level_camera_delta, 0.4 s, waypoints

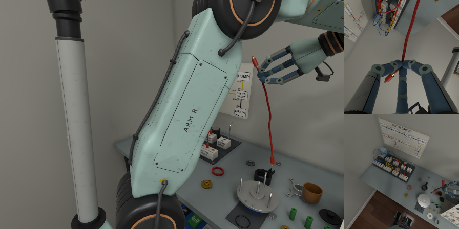R 276 111 555, -61 54 58, -68 1 -73, 2, tips 0 -8 147, 7 6 146, -6 7 147. Base. Camera 590, -2 38 93, 100 5 0

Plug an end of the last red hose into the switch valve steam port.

R500500500500500500521t500524485i475484479m524483480 B500509499
